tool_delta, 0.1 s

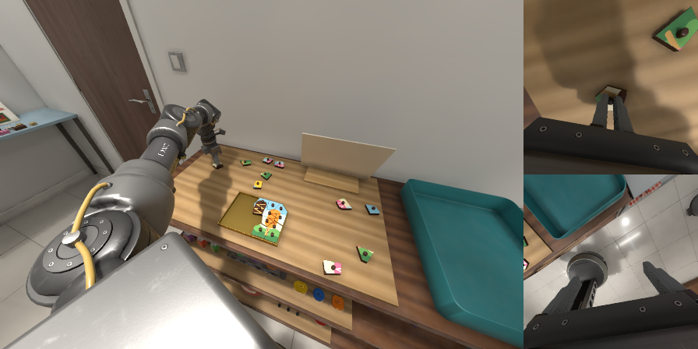R 565 247 -82, 0 100 0, 76 0 -65, 110. L -234 528 745, 9 99 8, 62 0 -78, 10. Base. Head 41 39. Camera 567, 0 64 77, 100 0 0

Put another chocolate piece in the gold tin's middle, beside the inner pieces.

R500500500 L502500488500500496498 B500500500
